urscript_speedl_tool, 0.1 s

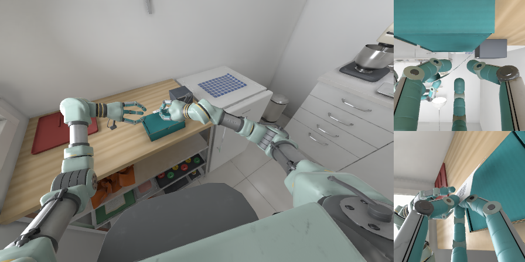R -162 403 490, -79 37 48, 22 91 -35, 0, tips 0 -8 146, 5 3 146, -6 4 146. L -270 429 498, 75 49 45, -66 43 62, 28, tips 0 22 146, 19 -11 147, -19 -11 147. Base. Head -15 48. Camera 1399, 0 75 67, 100 0 0

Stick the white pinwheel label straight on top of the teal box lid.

speedl(in_tool([0.001, 0.010, 0.004, 0.00, 0.00, 0.00]), a=5) # right
rq_move(255) # right
set_thumb([0.000, 0.000, 0.000]) # right
set_index([0.000, 0.000, 0.000]) # right
set_middle([0.000, 0.000, 0.000]) # right
speedl(in_tool([0.000, 0.000, 0.000, 0.00, 0.00, 0.00]), a=5) # left
rq_move(206) # left
set_thumb([0.000, 0.000, 0.000]) # left
set_index([0.000, 0.000, 0.000]) # left
set_middle([0.000, 0.000, 0.000]) # left
set_base([0.000, 0.000, 0.00])
set_head([0.00, 0.00])
